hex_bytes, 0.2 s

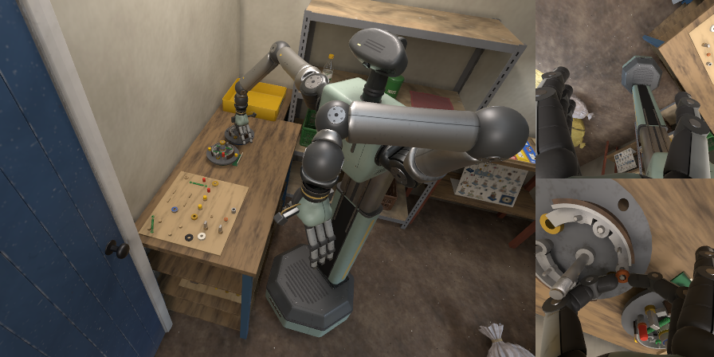R -77 1068 1457, 0 100 -1, 52 -1 -86, 11, tips 0 -17 129, 23 88 140, 0 11 130, -23 92 138. L 131 588 420, 0 100 0, -51 0 86, 126, tips 0 76 145, 23 -74 147, 0 -74 147, -23 -74 147. Base. Camera 1135, 6 70 71, 100 -8 0

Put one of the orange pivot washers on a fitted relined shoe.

8027F883F8077F6800FFF800800800800800800800800800800800800800800800800800800000800800800800800800800800800800800800800800800
